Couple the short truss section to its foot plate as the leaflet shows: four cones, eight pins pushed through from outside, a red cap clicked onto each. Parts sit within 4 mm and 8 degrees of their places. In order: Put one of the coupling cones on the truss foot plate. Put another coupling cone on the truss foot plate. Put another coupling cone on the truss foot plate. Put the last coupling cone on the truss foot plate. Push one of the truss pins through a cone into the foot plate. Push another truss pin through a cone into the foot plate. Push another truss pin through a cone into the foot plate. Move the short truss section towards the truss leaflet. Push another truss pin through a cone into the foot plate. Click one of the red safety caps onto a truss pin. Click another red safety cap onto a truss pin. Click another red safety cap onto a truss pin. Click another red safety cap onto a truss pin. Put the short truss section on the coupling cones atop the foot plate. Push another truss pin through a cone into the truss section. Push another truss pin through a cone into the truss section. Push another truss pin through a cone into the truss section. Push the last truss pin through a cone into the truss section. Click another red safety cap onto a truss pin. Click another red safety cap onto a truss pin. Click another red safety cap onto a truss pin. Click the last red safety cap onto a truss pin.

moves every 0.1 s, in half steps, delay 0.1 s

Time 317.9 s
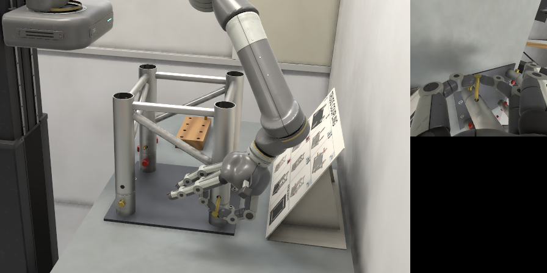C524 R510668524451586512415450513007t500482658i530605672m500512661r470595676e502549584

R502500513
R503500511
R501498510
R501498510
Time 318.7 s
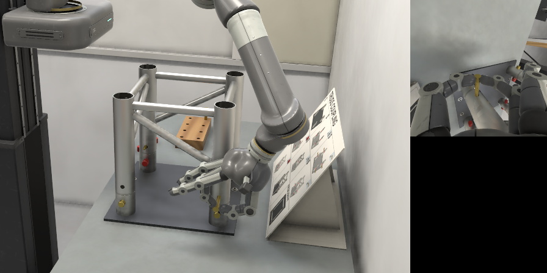C524 R511668529451586512415450513007t500482658i530605672m500512661r470595676e502548587

R500500500
hold
hold
R500500504
R501500510
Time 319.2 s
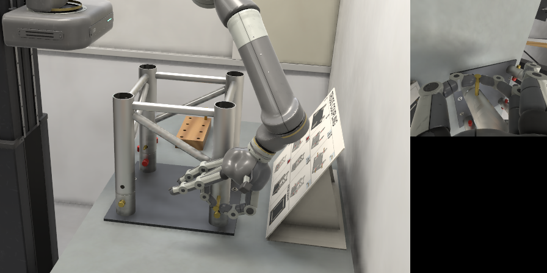C524 R511668530451586512415450513007t500482658i530605672m500512661r470595676e502548588

R503498511503502499500
R503498511507504499500
R501500510515508497500
R501500510523512496500
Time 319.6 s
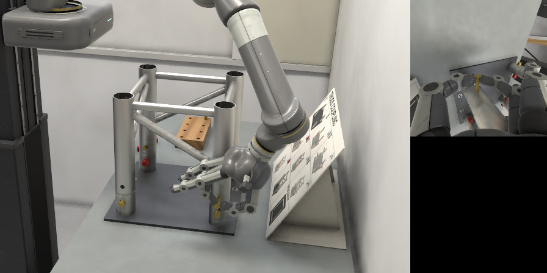C524 R511668532452586516415450513007t500482658i530605672m500512661r470595676e502548587

R503498511527516497500
R504498514530518496500
R502498513531518494500
R502498513528516495500t500511494i500502499m500482489
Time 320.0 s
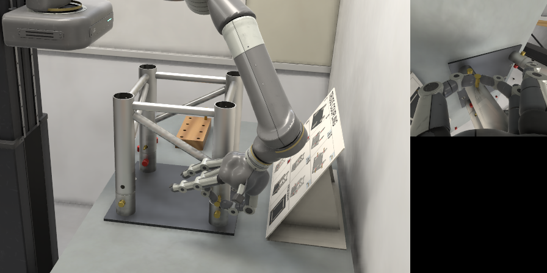C524 R512668535457582538415449513008t500482658i530605672m500512661r470595676e499549575

R503498515518512496500t500504498i500501500m500493497
R504498518509506496500t500499500m500501500
R502498513t500498500m500502500
R500500504502502501500t500496500m500504500
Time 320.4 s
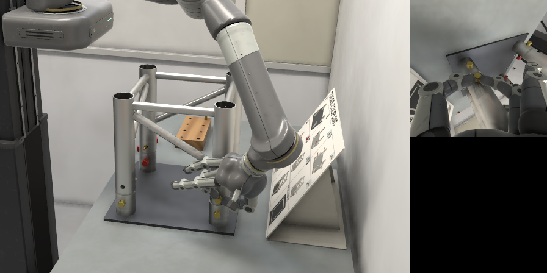C524 R513668539462578550414450513009t500481658i530606672m500513661r470595676e496551568

Rt500495500m500505500
R499502497500500500500t500492500i500509494m500510500r500514493
R498500495t500496499i500514489m500508499r500520489
R496500486t500498500i500511492r500520488
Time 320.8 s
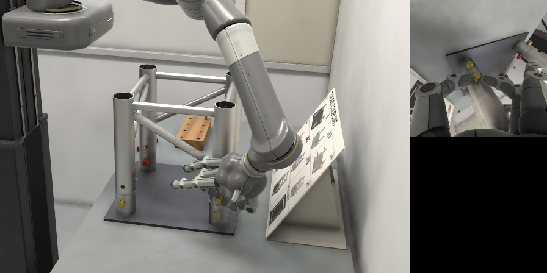C524 R513668539462578551414450513022t500475658i530609669m500520661r470603673e496551568

R495500479i500509493r500515489
R495500477t500507500i500509493m500495500r500511491
R498500483m500489500
R500500491m500495500
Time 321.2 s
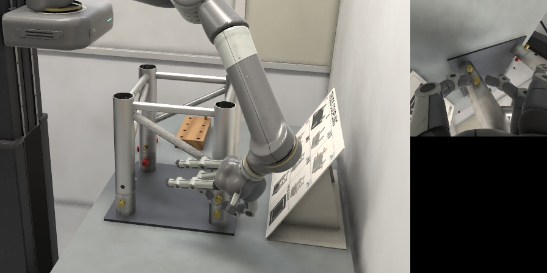C524 R512668535462578551415450513024t500475658i530621661m500523660r470621661e495553565

Rt500503500m500494500r500502498
Rt500502500
R499500502t500503500
R500500504t500504500
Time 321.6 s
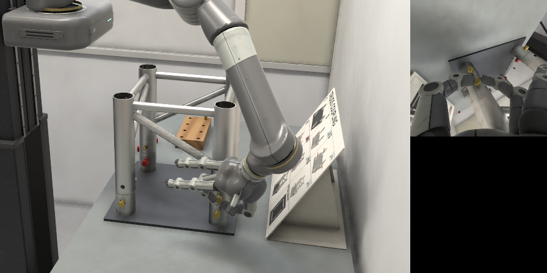C524 R512668534462578551415450513010t500481658i530622659m500514660r470624657e494553564

R501498510t500502499i500501498m500496498r500499501
R502498513t500502500i500502498m500500499r500500501
R502500513i500504496
R501500510t500501500i500503497m500502501
